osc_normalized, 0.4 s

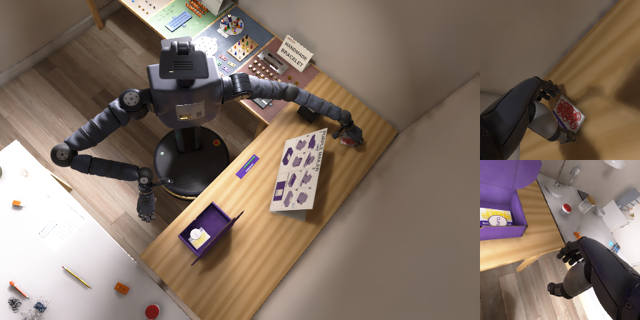R 452 -254 147, 0 1 -100, 97 -26 0, 52, tips 14 13 125, 21 80 125, 3 80 125, -13 81 121, -28 83 109. L 286 854 49, -14 17 -98, -77 -64 -1, 82, tips 15 2 124, 21 -95 126, 4 -95 126, -13 -96 122, -28 -96 106. Base. Camera 817 -96 1683, -31 18 -93, 25 96 10

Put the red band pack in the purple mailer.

[0.000, 0.000, 0.000, 0.000, 0.000, 0.000, -0.08, 0.000, 0.000, 0.000, 0.000, 0.000, 0.000, 0.000, 0.000, 0.000, 0.000, 0.000, 0.000, 0.000, 0.000, 0.000, -0.052, 0.073, -0.014, -0.064, -0.100, 0.264, -0.87, 0.000, 0.022, 0.000, 0.000, -0.025, 0.000, 0.000, -0.023, 0.000, 0.000, -0.025, 0.000, 0.001, -0.014, -0.009, 0.000, 0.000, 0.000]
